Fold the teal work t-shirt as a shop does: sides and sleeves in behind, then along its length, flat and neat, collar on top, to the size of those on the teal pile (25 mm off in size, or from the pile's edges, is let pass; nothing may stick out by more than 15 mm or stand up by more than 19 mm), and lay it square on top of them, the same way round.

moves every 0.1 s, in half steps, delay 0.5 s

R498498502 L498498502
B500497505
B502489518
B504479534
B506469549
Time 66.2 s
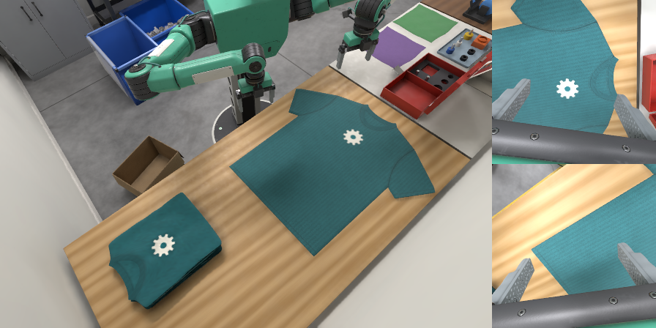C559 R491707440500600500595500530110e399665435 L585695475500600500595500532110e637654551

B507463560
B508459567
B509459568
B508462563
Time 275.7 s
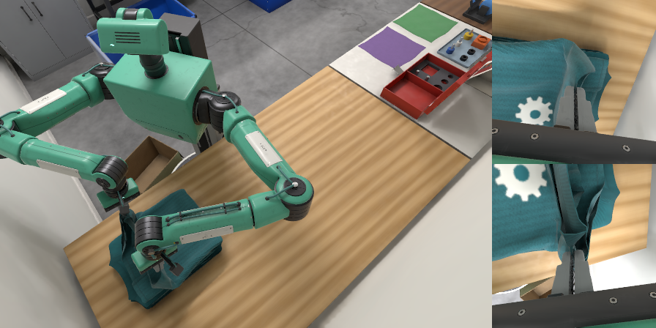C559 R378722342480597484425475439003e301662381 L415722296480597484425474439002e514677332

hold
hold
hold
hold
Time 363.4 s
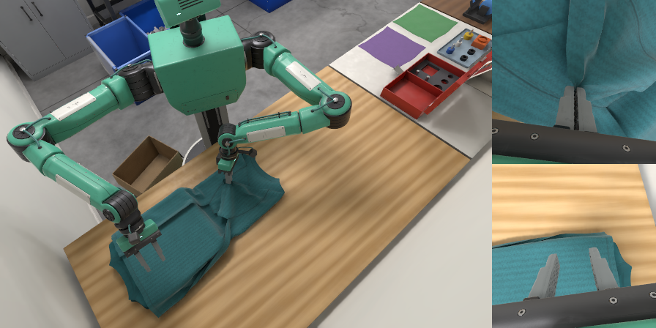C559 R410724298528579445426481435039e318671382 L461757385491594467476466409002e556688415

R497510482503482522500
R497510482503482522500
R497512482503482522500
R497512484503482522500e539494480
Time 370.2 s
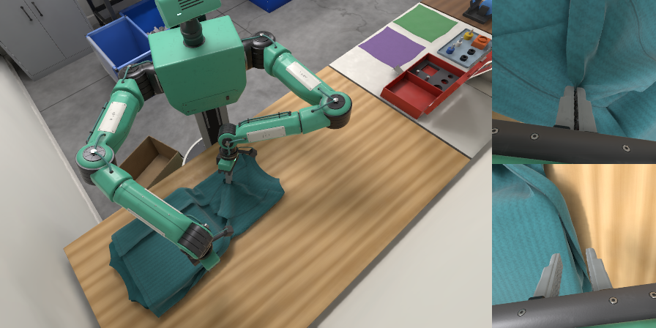C559 R447741306498600503564504424031e375673361 L461757385491594467476466409002e556688414

R491522487
R494518492500498502500
R494514494
R498508498500500500500
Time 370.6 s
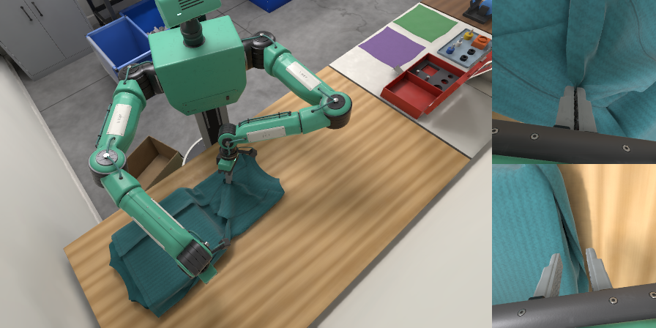C559 R442745300490599510568514428031e381677361 L461757385491594467476466409002e556688414

hold
hold
R500496504
hold
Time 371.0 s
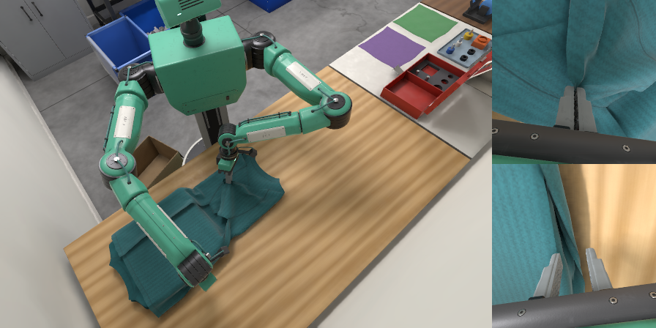C559 R441750297488598512570517431031e387682361 L461757385491594467476466409002e556688414

R500502504
R500506502
R500510502
R500510504
R500510504
R498510504
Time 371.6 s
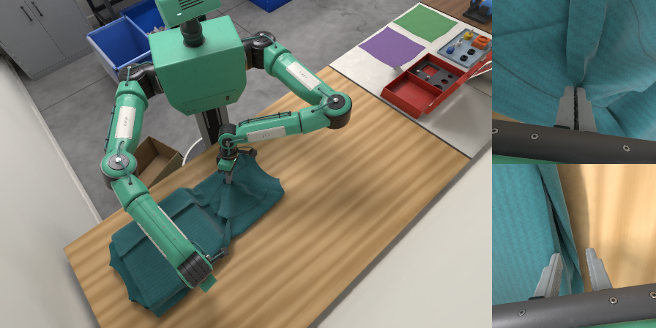C559 R441751296488599512570517430031e387683361 L461757385491594467476466409002e556688414

R498510504
R500508502
R500508502
R500510504
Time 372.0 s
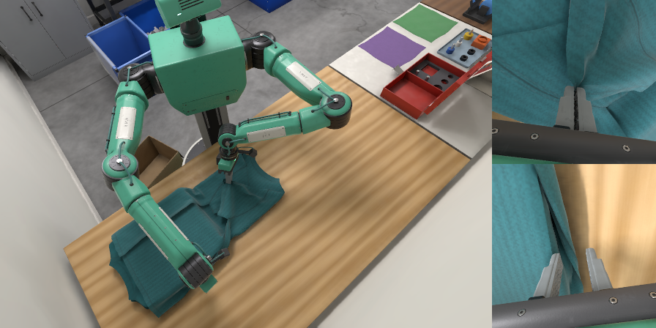C559 R441753296488599512570517430031e388684361 L461757385491594467476466409002e556688414

R500510504
R500508502
R500508502
R498510504
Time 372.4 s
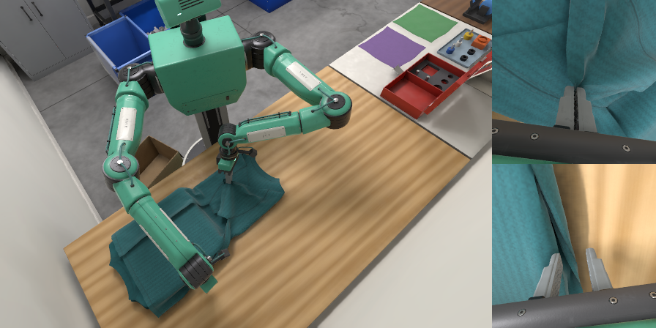C559 R440756296488599512570517430031e388685361 L461757385491594467476466409002e556688414

R498510504
R498508502
R500508502
R500508504
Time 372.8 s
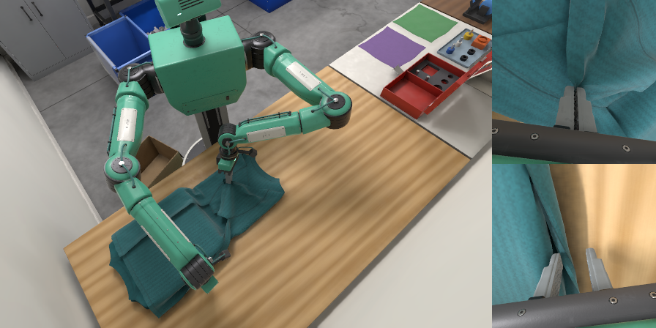C559 R441758296488599512570517430031e388687361 L461757385491594467476466409002e556688414

hold
hold
R500496502
hold
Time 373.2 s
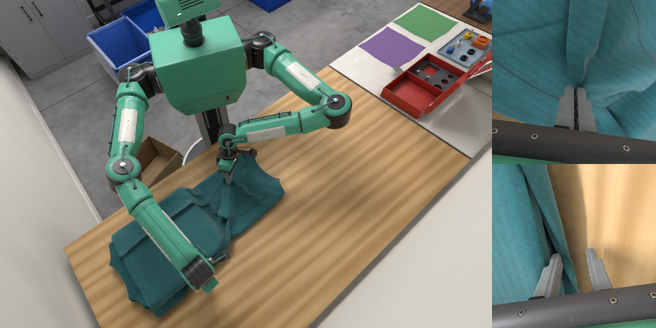C559 R440761296488599512570517430031e388688361 L461757385491594467476466409002e556688414

hold
R500500504
R498502504
R498506502
R498508502
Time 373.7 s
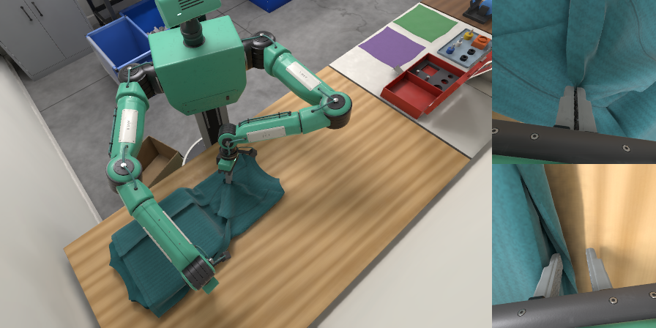C559 R441762296488599512570517430031e388689361 L461757385491594467476466409002e556688414

R500508504
R500506504
R500506504
R498508504
R498508504
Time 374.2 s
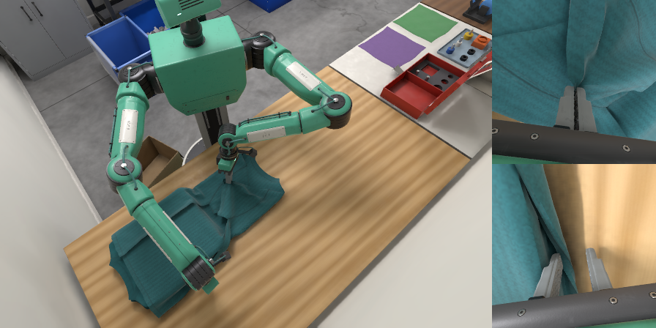C559 R440763296488599512570517430031e389689361 L461757385491594467476466409002e556688414

R498506504
R500506504
R500508504
R500506504
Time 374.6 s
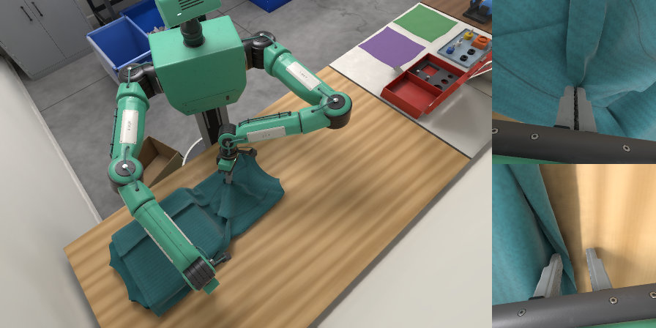C559 R441765297488599512570517430032e389690361 L461757385491594467476466409002e556688414

R500498504
hold
R500498502
R498498502
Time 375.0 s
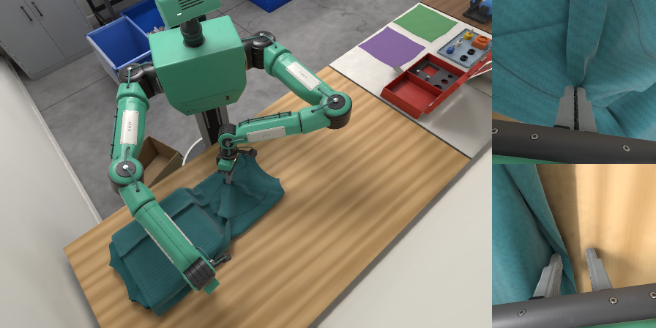C559 R440767297488599512570517430032e389691361 L461757385491594467476466409002e556688414

hold
hold
hold
hold
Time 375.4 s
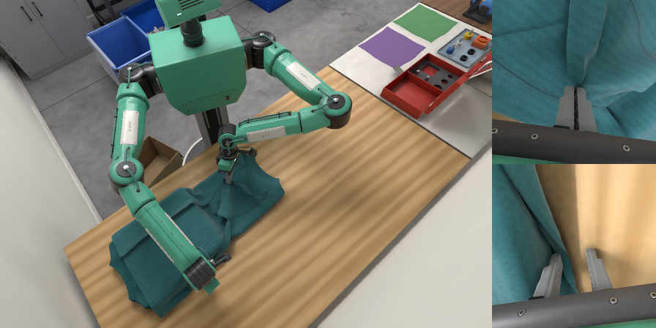C559 R440767297488599512570517430031e389691361 L461757385491594467476466409002e556688414

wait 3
R500498502500500500496
R498498504
R498500506500500500496
R496500506
R496500506500500500496
R496500506
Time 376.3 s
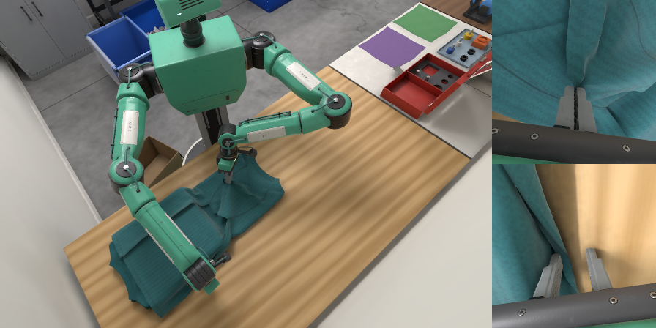C559 R440767297488599512570517430032e389692361 L461757385491594467476466409002e556688414

R498500506500500500496
R496500506
R496500506500500500496
R496500506
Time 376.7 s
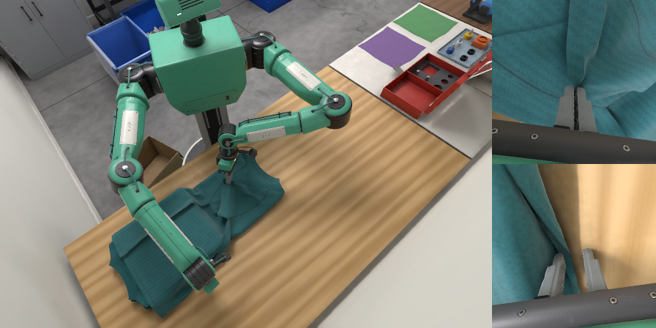C559 R440767297488598512570517430020e388691361 L461757385491594467476466409002e556688414

R496500506498500500495
R494500508
R493500510500500500497
hold
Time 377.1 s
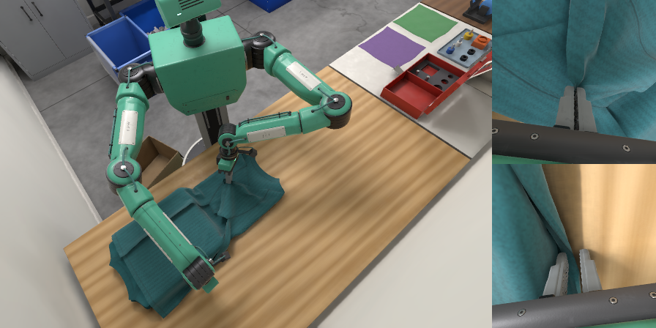C559 R439767298488598513570518430012e387691360 L461757385491594467476466409002e556688414

R498500504
hold
R500500504500500500497
hold
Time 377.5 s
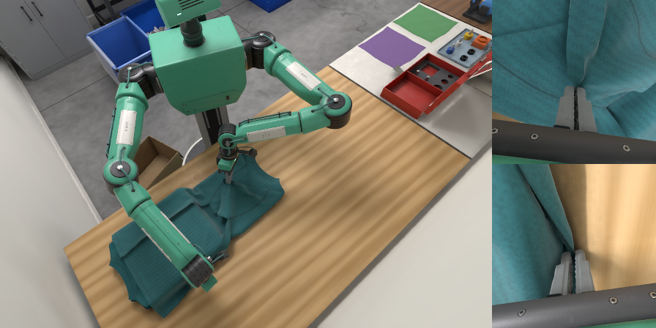C559 R438767299488599512570517430001e385691360 L461757385491594467476466409002e556688414

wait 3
R500492502
R502484500
R504474498
R504466498500502500500
R504458500500504500500
R504452500498504498500
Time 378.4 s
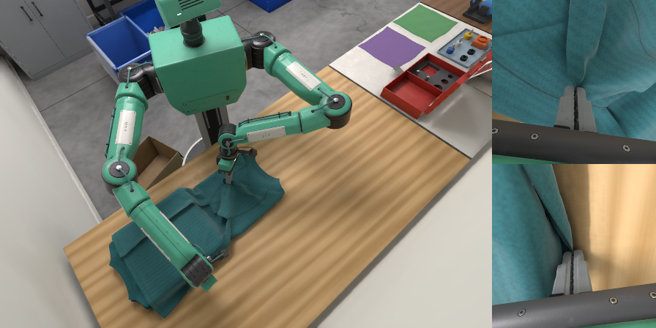C559 R438767299488598512570517430001e384691360 L461757385491594467476466409002e556688414

R502450500496504498500
R502450500496504496500
R502450500496506496500
R500452500494506496500
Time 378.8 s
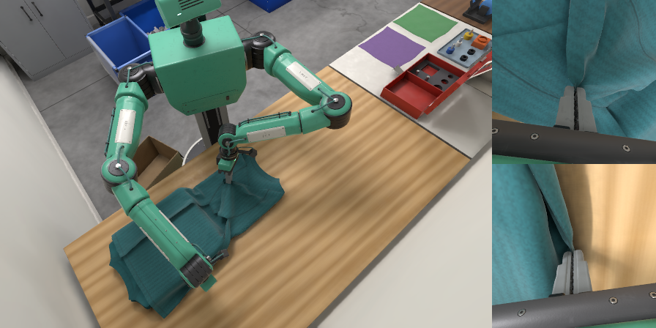C559 R439762298488598513569517430001e385688360 L461757385491594467476466409002e556688414

R500452502494504496500
R498452506494504494500
R491450512492504494500
R487452519492504494500
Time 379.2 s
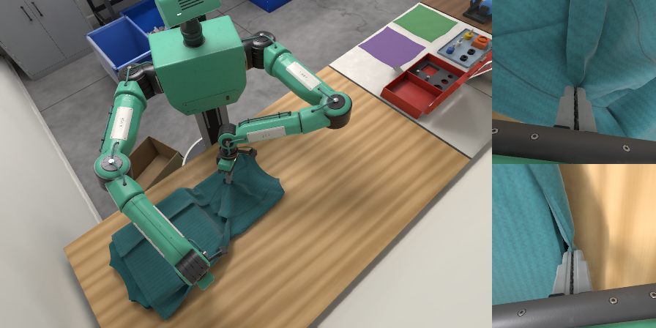C559 R440752298491599510567514427001e382683360 L461757385491594467476466409002e556688414

R483458525494504494500
R478468527492504494500
R476480529490502491500
R476492531489502489500
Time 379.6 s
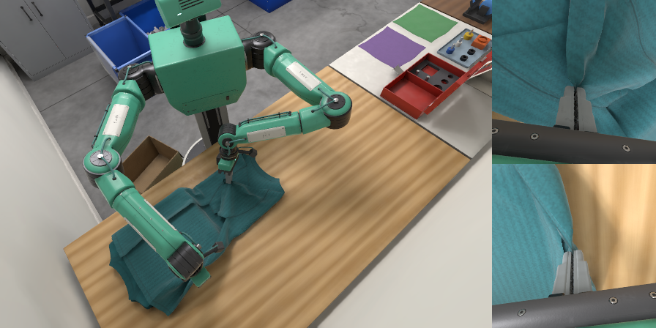C559 R439742298495600506565508424001e378677361 L461757385491594467476466409002e556688414

R474502535489500489500e433494516
R474506537487500489500
R474506535487500487500
R476508533487500487500
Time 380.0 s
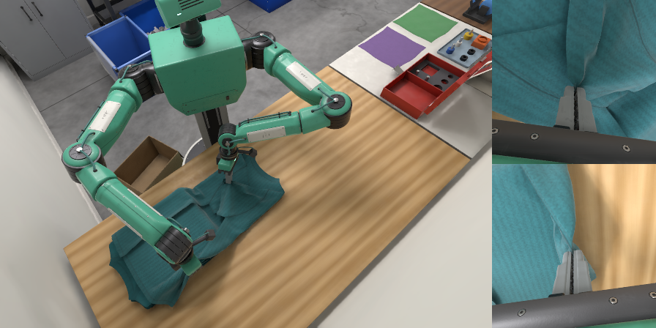C559 R435734303500600500563500423001e366672362 L461757385491594467476466409002e556688414

R478516531489500489500
R480524529489500489500
R485528525490500491500
R487526521492500492500
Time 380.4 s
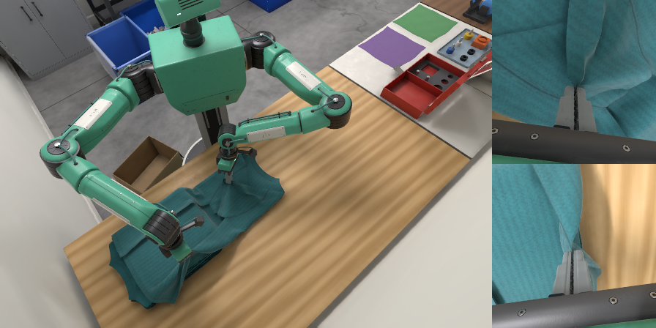C559 R430734310508599490562487423001e350670366 L461757385491594467476466409002e556688414

R491520516494500494500
R493514510494500496500
R500508506
hold
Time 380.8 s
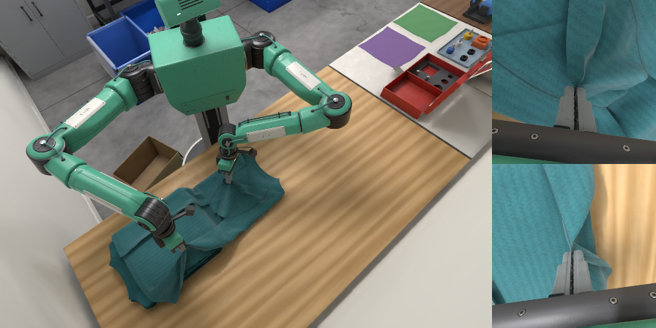C559 R425739315516597481561475425001e337672371 L461757385491594467476466409002e556688414

hold
hold
hold
hold
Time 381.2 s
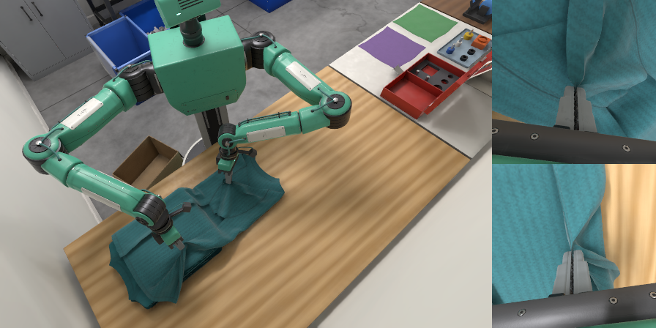C559 R423743318520595476560469426001e331675373 L461757385491594467476466409002e556688414

R500500504498500500500 L500502502
R498504506496500498500 L500504504498500500500
R495508510494500496500 L500508506496502502500
R493510512494500496500 L500510506494502502500
R493514514494500496500 L498514506492500502500
R493516514492500494500 L498516506492500502500
R493516514492498494500 L498516506494502502500
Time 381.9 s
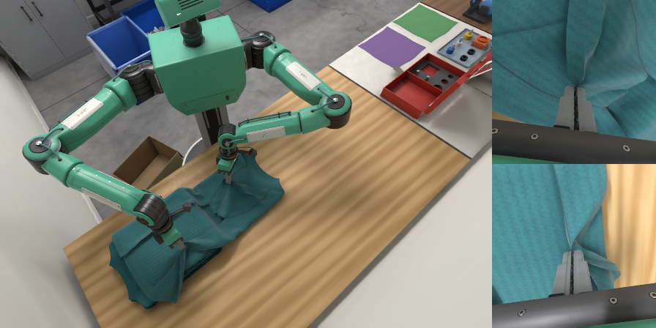C559 R423743318520595476560469426001e331675374 L461757385491594467476466409002e556688414

R493512512494500496500e488504507 L500514506494502502500
R495508510494500496500 L500510506
R500504508 L500506504498500502500
R500504506
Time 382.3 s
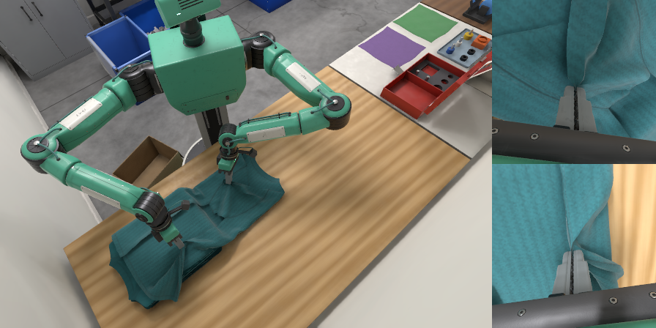C559 R421746320523593472559464427001e327677375 L461760386490593463476462411002e556691415

R500500504 L502500502
hold
hold
hold
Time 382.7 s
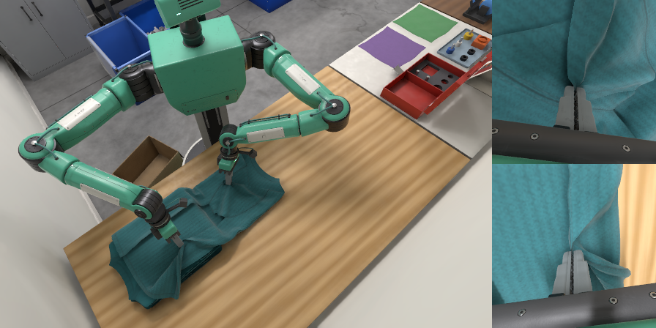C559 R420749322526591468557458430001e323679378 L460763386489591460475458413002e557694415

hold
R498490506500500500515 L501490510500502500514
R493482512502500502500 L505480518
R487474519506504504500 L508472527504502498500
R483470523508508506514 L510468529510502497524
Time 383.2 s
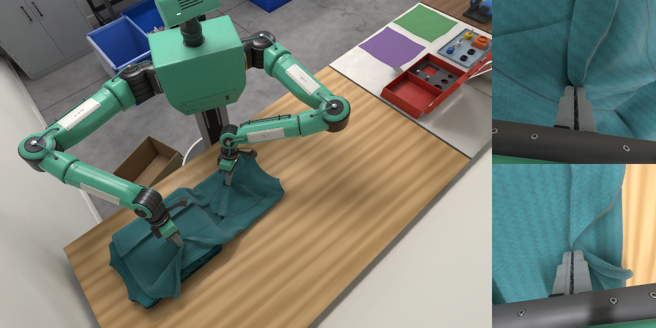C559 R420750322527591467557458430001e323679378 L460763386488591460475458413002e557694415

R483466515510514507500 L509460515512506495500
R486464503510522507500 L510452497510510495500
R488462495510526507500 L511446485510510497500
R486462493510528507500 L513444479510510497500
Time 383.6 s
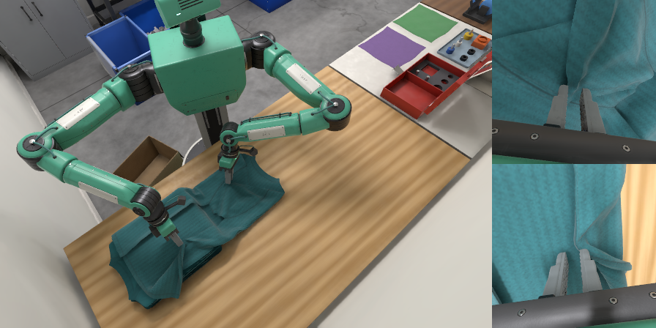C559 R419748324526591468557459429016e322678379 L461761389488591460474459413016e558693415

R482464493510528505500 L515444475510512497500
R480468491510528505500e514478495 L516446473510512497500
R480474491510526505500 L516452473510510497500
R485478489508526504500 L516456473508510496500
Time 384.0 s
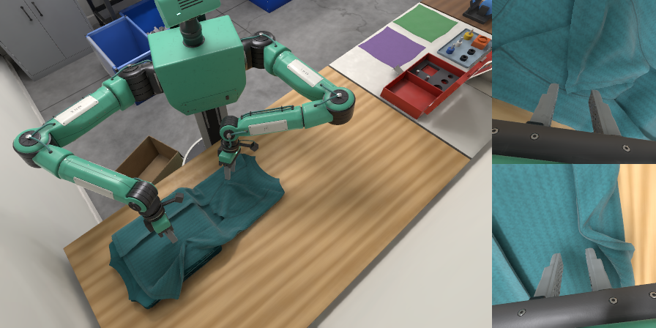C559 R415741326518594472549467419030e321675379 L463752390490594468468467411040e559686416

R486484491506526498500 L516460473504510496500
R488486491502526492515 L514462473500510498540e502478506
R489488489499526488500 L511464475498510500540
R491488489497526486500 L509464475498510500540
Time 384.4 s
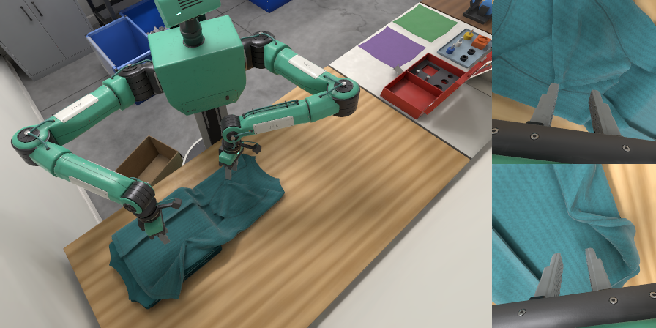C559 R411734323509597477532475409030e323671379 L466740384490597477460475412040e561678419

R493490488497526486500 L510464473498510500520
R493490486499526486500 L512466473498510500500
R493490486499526488500 L512466471496510498500
R493490486499526488500 L510466471496510498500
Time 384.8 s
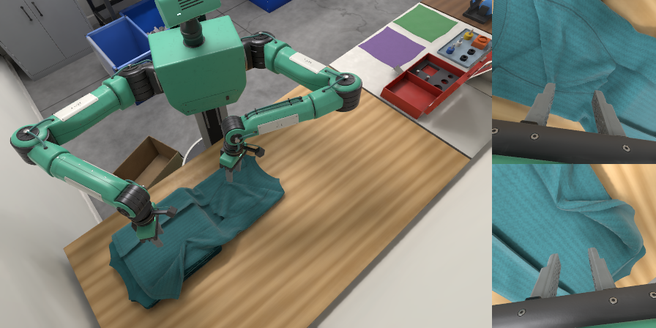C559 R408731321508597479513478403045e324669379 L469732378490598481453478414060e561673420

R493490486499524486500e492502506 L510468471498512500500
R493490486499524486500e494496506 L510468471498512500500
R495490484497526488500e496498504 L510470471498510500500
R495490482497526488500 L510472471496510500500
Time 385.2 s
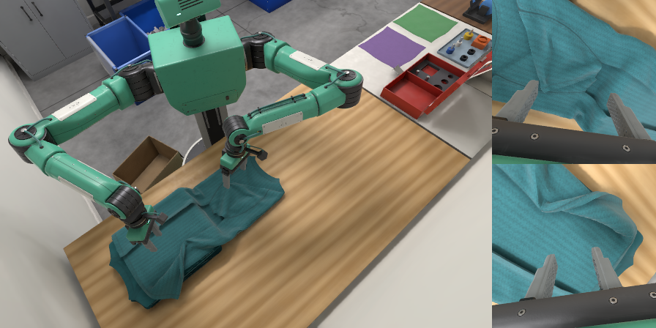C559 R406729317513596476492477403045e320671381 L471725371489597480447477418090e562670421

R493492482499526486500 L510472469496510500500
R493492482499526486500 L510472469498510500500
R495492482499526486500 L510476469498510500500
R495492482499524488500 L510478469498510500500e490494493
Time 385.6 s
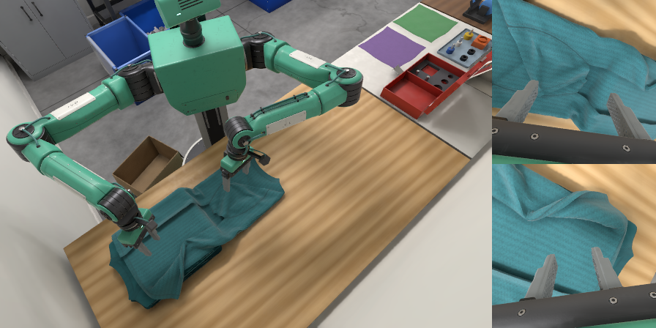C559 R404728314518594472471478407045e318671383 L473718364488597480440476424090e561669421

R495494480499524488500 L510478467498510500500
R495494480497526486500 L508478466496510500500
R495496480497526486500 L508482466496510500500
R495494480499526488500 L508484466498510500500
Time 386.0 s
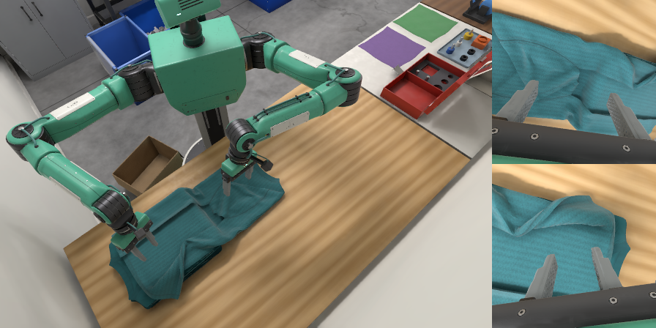C559 R402726309521592467451481415045e317672384 L475712357486597479434475429090e560667420

R497494480499522488500 L508488468498510500500
R499496482499518490500 L508490472498508500500
R497496488498516492500 L507494480498506500500
R498496494498512496500 L505496488498504500500
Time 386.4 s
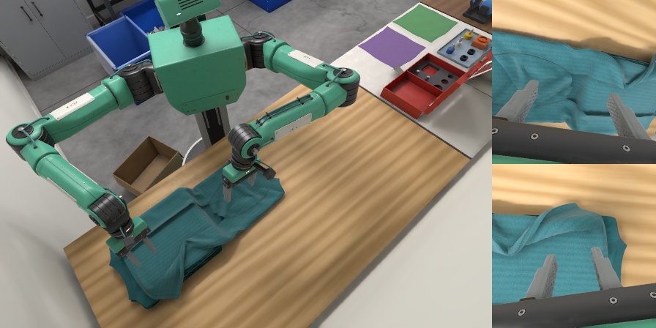C559 R401725304524589462434486426045e316673384 L477708349485597479429474435090e557666418

L502496496
hold
R502498502
R502498502500500498500
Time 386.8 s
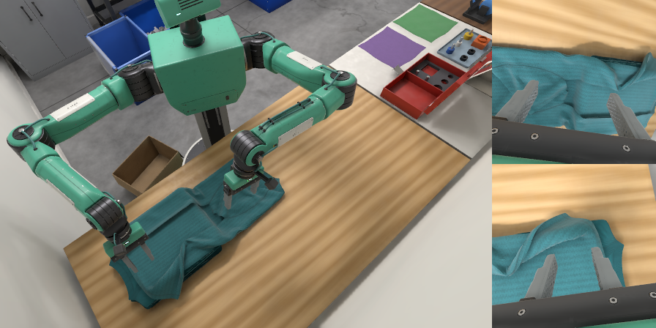C559 R400725300524587457422491438045e316674384 L478706342484596479424474440090e555667416

hold
R500496502500500500500
R502496502500500502493
R506496502502496504500
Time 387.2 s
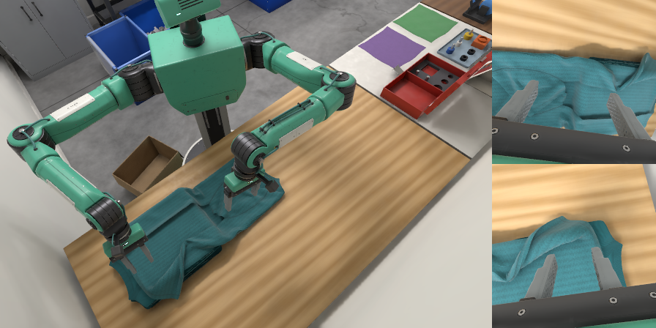C559 R400725299524586456420492441045e316674384 L478706341483596478424474441090e554667416

R508498500502492506500
R510498499504488508500
R512500497505484512500
R516500495507480514500
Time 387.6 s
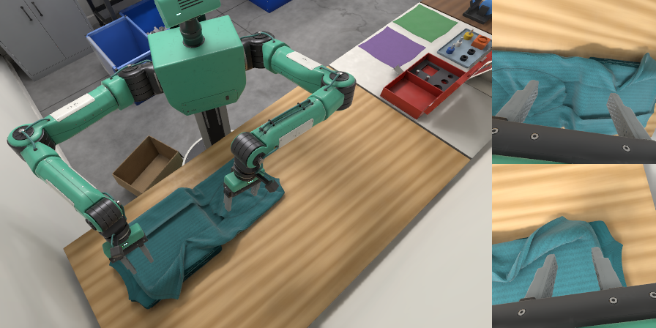C559 R400725299524586456420492441045e316674384 L478706341484596478424474441090e554667416

R518500495509478517500
R518500495509478517500
R516500495507476516500
R516500495507476518500
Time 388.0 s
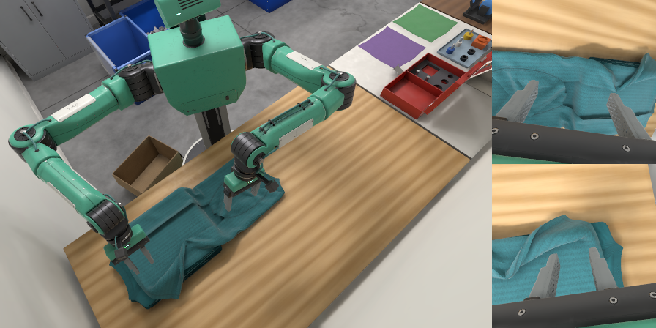C559 R401725298523589460425490435038e318673382 L478706341484596478424474441090e554667416

R516500495509478519500e552486475
R514500495509478519500 Le498496500
R514500495507476518500
R514500495507476516500
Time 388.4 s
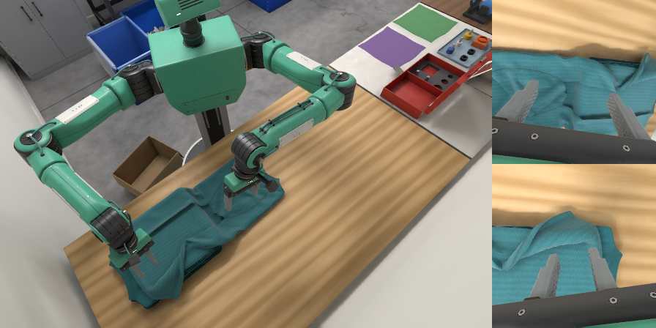C559 R405726296518593469438487423038e325672377 L478706341484596478424474441090e554667416

R512502495509478517500
R512502495509478517500
R512502495509476519500
R510500497507476518500
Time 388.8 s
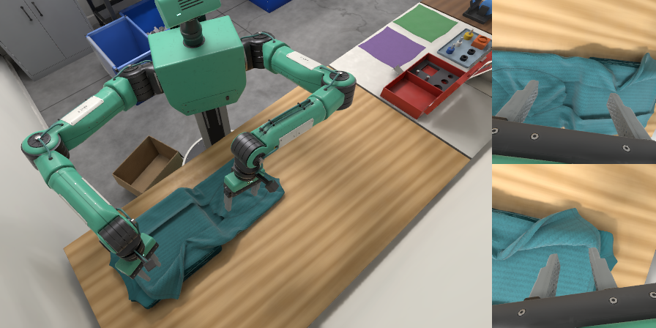C559 R408726295510597478455485412038e335669373 L478706341484596478424474441090e554667416

R510500497507478518500
R508500496507478516500
R510502495509476517500
R508502494509476519500
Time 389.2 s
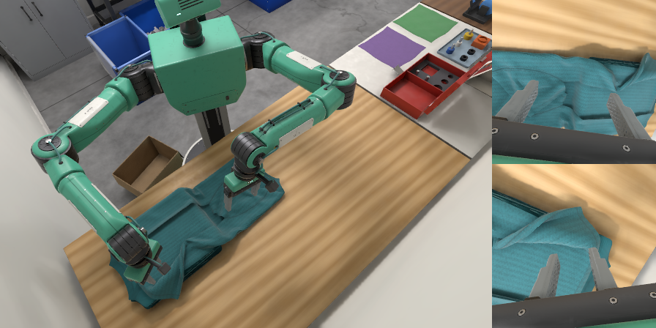C559 R411728293501599486473487405038e344668369 L478706341484596478424474441090e554666416

R508502496509478519500
R506500496507478516500
R506502496507476516500
R506502496505474512500
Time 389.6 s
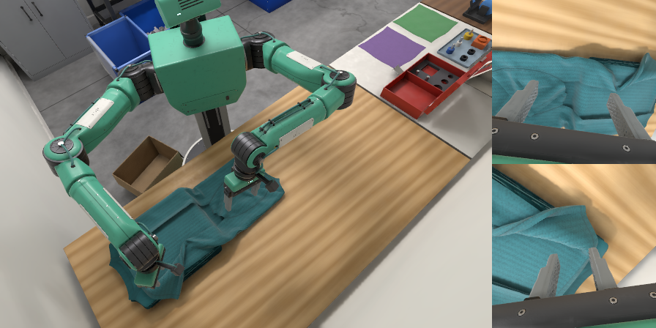C559 R413728292490599491491490401038e353668366 L478706341484596478424474441090e554666416

R506504494502472508500
R506504494500472504500
R508506494500470500500
R508508494500470500500
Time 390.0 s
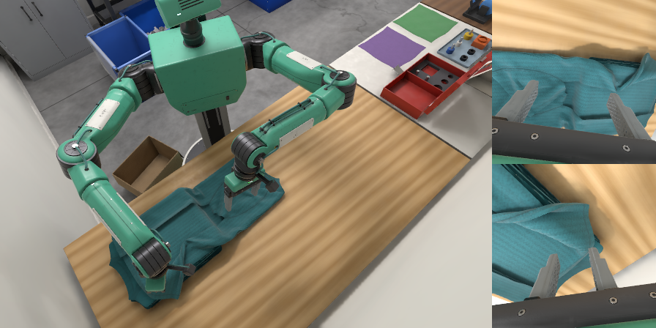C559 R414729290479598495510497401038e363668363 L478706341483596478424474441090e554666416

R508510494500470500500
R510510497500470500500
R508512494500470500500
R506512494500470500500
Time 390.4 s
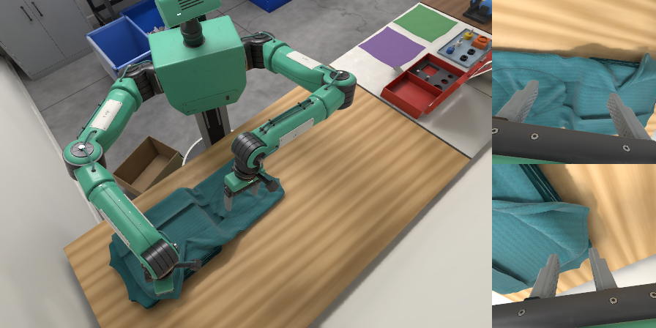C559 R416731289475597492530500405038e367669363 L478706341483596478424474441090e554666416

R508514496500470500500
R508514496500470500500
R508516496500470500500
R506516496500470500500
